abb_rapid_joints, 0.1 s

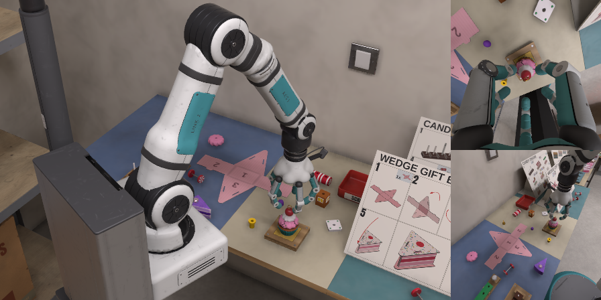R joints -1 20 126 0 34 152, 476 10 138, 0 0 -100, -88 -48 0, 63, tips 0 -39 147, 38 -12 147, 23 32 147, -23 32 147, -38 -12 147. Torso joints 738. Base. Camera -401 -798 1190, 50 62 -60, 78 -62 1
MoveAbsJ [-1.2,19.9,126.3,0.0,33.6,152.3], vmax, fine, tool0;
g_MoveTo 62.7;
Set_thumb [0.0,-39.0,146.8];
Set_index [37.6,-12.2,146.9];
Set_middle [23.3,31.9,146.7];
Set_ring [-23.4,31.8,146.7];
Set_little [-37.6,-12.2,146.9];
Set_torso [738.3];
Set_base [0.0,0.0,0.0];

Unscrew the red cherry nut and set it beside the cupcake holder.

MoveAbsJ [-1.1,21.3,126.4,0.0,32.0,152.2], vmax, fine, tool0;
g_MoveTo 53.2;
Set_thumb [0.0,-33.0,146.8];
Set_index [32.6,-10.2,146.9];
Set_middle [20.3,27.9,146.7];
Set_ring [-20.4,27.8,146.7];
Set_little [-32.6,-10.2,146.9];
